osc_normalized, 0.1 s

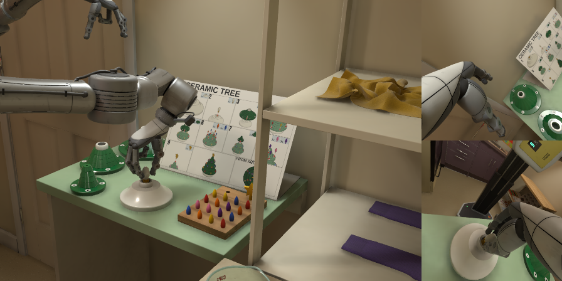R 638 -135 88, 0 0 -100, -98 21 0, 18, tips 16 33 135, 25 66 136, 6 68 136, -11 43 71. L 697 239 409, 0 0 -100, -100 0 0, 104, tips 9 10 133, 26 -112 135, 6 -113 135, -11 -44 72. Base. Camera 86 -1229 655, 54 76 -36, 82 -57 2

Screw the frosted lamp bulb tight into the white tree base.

[0.000, 0.000, 0.000, 0.000, 0.000, 0.000, 1.00, 0.000, 0.000, 0.000, 0.000, 0.000, 0.000, 0.000, 0.000, 0.000, 0.000, 0.000, 0.000, 0.000, 0.000, 0.000, 0.000, 0.000, 0.000, -1.00, 0.000, 0.000, 0.000, 0.000, 0.000, 0.000, 0.000, 0.000, 0.000, 0.000, 0.000, 0.000, 0.000, 0.000, 0.000]
